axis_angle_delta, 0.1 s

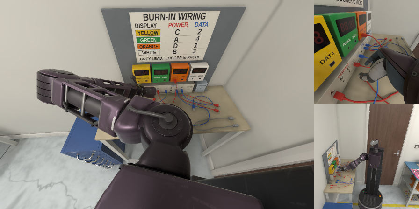R 209 -552 112, 15 -62 -77, -97 -24 0, 16, tips 13 20 104, 12 59 105, 6 37 62, -9 33 55, -18 33 50. Base. Head -78 52. Camera 67 -76 605, 13 -60 -79, -98 -21 0

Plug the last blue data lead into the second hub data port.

position: 4.6 3.0 -1.2; rotation: -0.02 -0.02 -1.00 1.1; gripper: 1.6; thumb: 0.0 0.0 0.0; index: -0.1 0.0 0.0; middle: 0.0 -0.1 0.0; ring: 0.0 0.0 0.0; little: 0.0 0.0 0.0
